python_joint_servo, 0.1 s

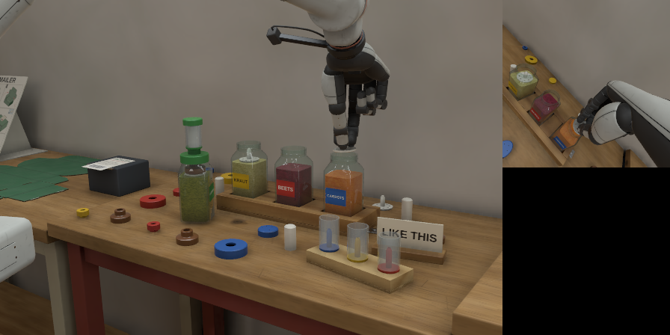R joints 61 38 72 27 61 -95, 525 -563 181, 7 -1 -100, 99 -9 7, 0, tips 21 54 177, 34 75 179, 9 74 178, -14 58 87, -31 57 80. Torso joints 517. Base. Camera -568 -696 393, 93 27 -24, 27 -96 -3
arm.servo_j([1.069, 0.671, 1.260, 0.471, 1.070, -1.661])
arm.gripper.move(0.000)
arm.move_thumb(0.021, 0.054, 0.177)
arm.move_index(0.034, 0.075, 0.179)
arm.move_middle(0.009, 0.074, 0.178)
arm.move_ring(-0.014, 0.058, 0.087)
arm.move_little(-0.031, 0.057, 0.080)
torso.move(0.517)
base.move(0.000, 0.000, 0.000)

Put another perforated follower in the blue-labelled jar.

arm.servo_j([1.069, 0.679, 1.256, 0.472, 1.076, -1.660])
arm.move_thumb(0.022, 0.058, 0.176)
arm.move_index(0.033, 0.072, 0.178)
arm.move_middle(0.009, 0.073, 0.177)
arm.move_ring(-0.015, 0.058, 0.087)
arm.move_little(-0.030, 0.057, 0.080)
